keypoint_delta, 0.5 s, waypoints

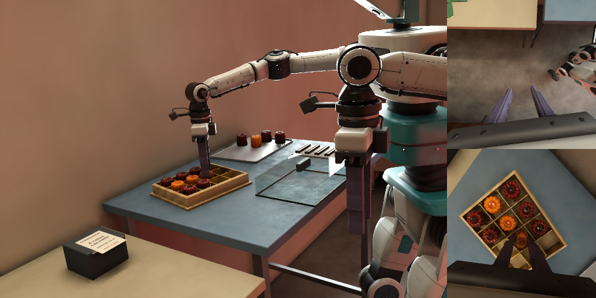R -101 452 1325, 0 100 0, 7 0 100, 36. L 199 339 669, 0 100 0, 47 0 88, 50. Base. Camera 508, -3 28 96, 99 10 0

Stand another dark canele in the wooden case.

R499494501501500484503500512 L499500499502500501502500501 B500500500
